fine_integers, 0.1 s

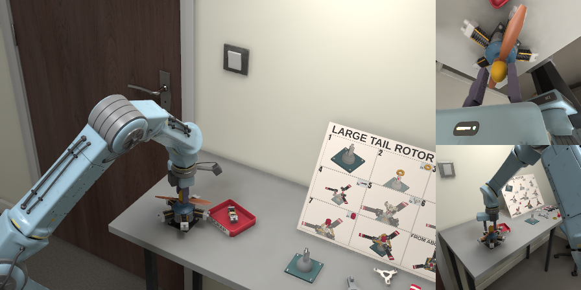R 581 -136 104, 1 0 -100, -57 -82 0, 35. Camera -461 -842 1092, 73 42 -54, 51 -86 2
58059,-13554,10382,29958,-9417,137,3543

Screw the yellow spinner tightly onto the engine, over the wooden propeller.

58208,-13431,10391,29961,-9404,140,43
